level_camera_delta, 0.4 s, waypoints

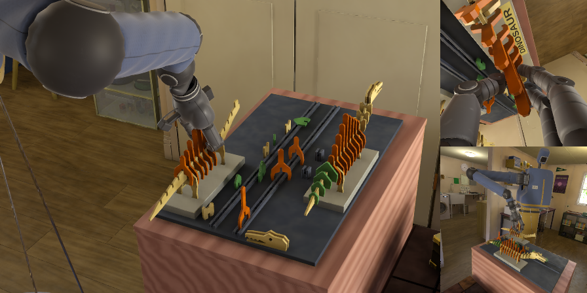R -68 807 1315, 18 90 40, -56 -24 79, 0, tips 0 -12 177, 15 16 180, -15 5 176. Base. Camera 927, -3 53 85, 100 5 0

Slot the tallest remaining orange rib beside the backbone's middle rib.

R500501500500499500514t500493500i500504499m500510502 B500500500
